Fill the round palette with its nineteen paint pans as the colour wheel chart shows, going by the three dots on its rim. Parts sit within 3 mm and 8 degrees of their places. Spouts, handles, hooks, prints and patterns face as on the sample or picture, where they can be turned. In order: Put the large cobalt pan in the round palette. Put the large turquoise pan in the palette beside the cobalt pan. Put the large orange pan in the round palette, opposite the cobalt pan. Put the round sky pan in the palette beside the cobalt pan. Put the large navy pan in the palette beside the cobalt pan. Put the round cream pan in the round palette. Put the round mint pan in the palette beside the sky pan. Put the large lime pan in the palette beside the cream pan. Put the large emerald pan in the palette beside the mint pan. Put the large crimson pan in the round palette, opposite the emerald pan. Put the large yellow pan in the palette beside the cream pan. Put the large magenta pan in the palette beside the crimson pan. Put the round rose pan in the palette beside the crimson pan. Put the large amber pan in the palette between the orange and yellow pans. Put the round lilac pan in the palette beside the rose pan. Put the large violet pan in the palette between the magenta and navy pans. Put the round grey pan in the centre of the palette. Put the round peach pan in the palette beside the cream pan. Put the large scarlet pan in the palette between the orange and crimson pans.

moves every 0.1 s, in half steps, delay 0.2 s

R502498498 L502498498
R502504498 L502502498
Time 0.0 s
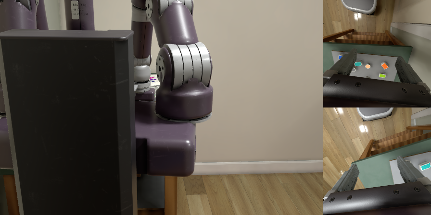C519 R485623545500600499401500510094e494505513 L409608539500600499400500510094e413489507

R500516498e500518500 L502516498e500518500
R500532498e500534498 L502532498e500534498
R502542498e500544500 L500542498e500544502
R502550498e499550506 L500550498e499548508
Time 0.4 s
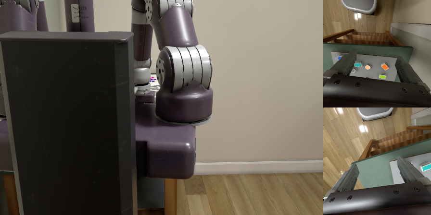C519 R485627545500600499401500510094e494506514 L409611539500600499400500510094e413490508

R502546498e499544504 L502544500e501544506
R502540498e500542502 L502538498e500540502
R502534498e500538500 L502536498e500538500
R502534498e500538500 L502536498e500540500
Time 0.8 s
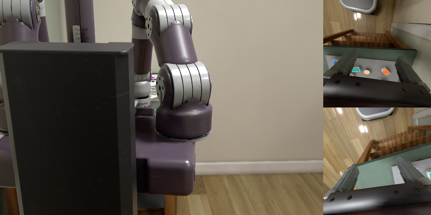C519 R485637545500600499401501510094e494517514 L409622539500600499400500510094e413501509

R500534498e500538498 L502534498e500538498
R500526498e501532494 L500526498e501532492
R502512498 Le501518492
hold
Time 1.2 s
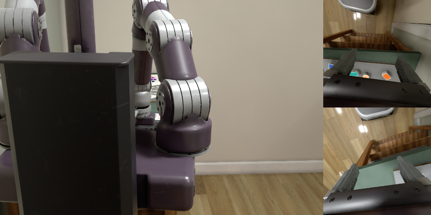C519 R485645545500600499401500510094e494525514 L409630539500600499400500510094e413509508

hold
L502500498
hold
hold
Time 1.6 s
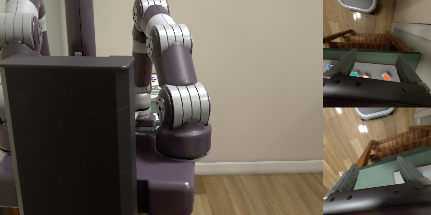C519 R485646545500600499401500510094e494527513 L409631539500600499400500510094e413511507

B501497500
B504491501
B508483503
B511476504
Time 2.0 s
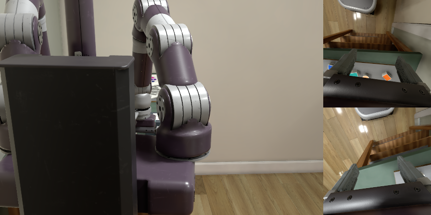C519 R485646545501600499401501510094e494527513 L409631539500600499400501510094e414511507

B513469505
B516463506
B519458507
B521453507
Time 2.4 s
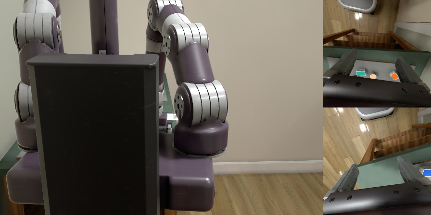C519 R497646549500600499400501509094e504527517 L420631543500600499400500508094e424511510

B523448508
B524443509
B526440509
R502498498 B527439509
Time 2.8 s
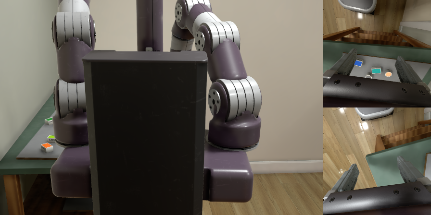C519 R516646558501600499400501506094e524527525 L440631549500600499400501506094e443511516

B527439509
B528437510
B528436510
B528437510
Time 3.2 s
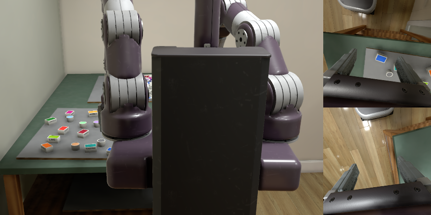C519 R542646568500600499400500504094e549527536 L466631558500600499400500503094e469511525

B526440509
B526442509
B524447509
B522450508
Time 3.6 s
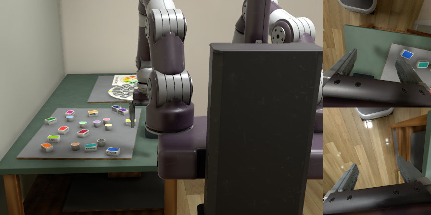C519 R567646580500600499400500501094e576527548 L492631567500600499400500500094e496511535

B520454507
B518459506
B515466505
B512472504
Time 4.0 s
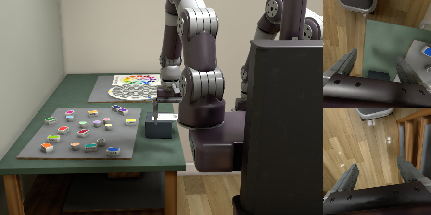C519 R586646590500600499400500498094e597527559 L511631575500600499400500498094e517511543

B509479503
B506486503
B503493502
B503498501
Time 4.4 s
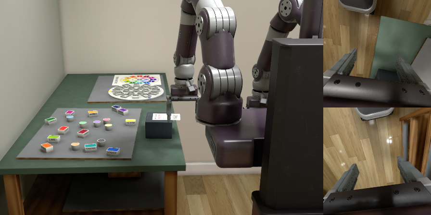C519 R596646596500600499400500497094e609527565 L522631580500600499400500496094e529511548

B507500501
B515500502
B523499504
B530499505
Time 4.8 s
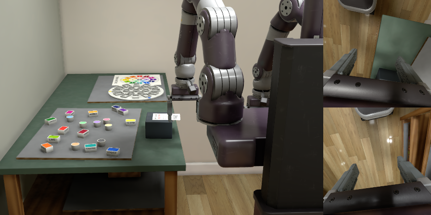C519 R596646597501600500400501496094e610527567 L522630581500600499400500496094e531511550

B537499506
B542499507
B547499508
B553499509
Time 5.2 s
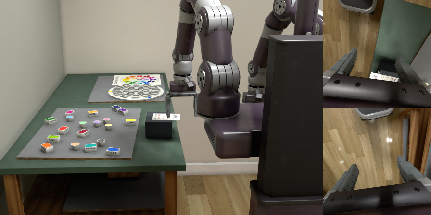C519 R595646613500600500400500495094e609527581 L520631595500600499400500494094e530511562

B557499510
B561499510
B563499510
B565499511
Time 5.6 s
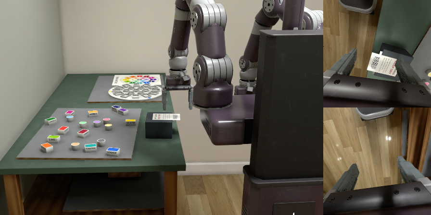C519 R591646637501600500400500492094e606527604 L517631617500600499400500491094e527511584

B565499511
B565499511
B564499511
B562499511
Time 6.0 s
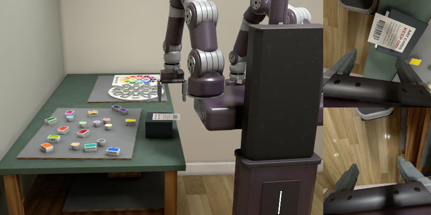C519 R585646666501600499401500489094e601527633 L512631644500600499401500488094e524511610

B561499510
B557499510
B553499509
B547499508
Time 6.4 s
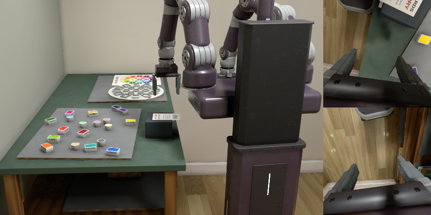C519 R579646693501600499401500485094e596527661 L506631669500600499401500485094e519511636

B542499507
B536499506
B530499505
B522499504
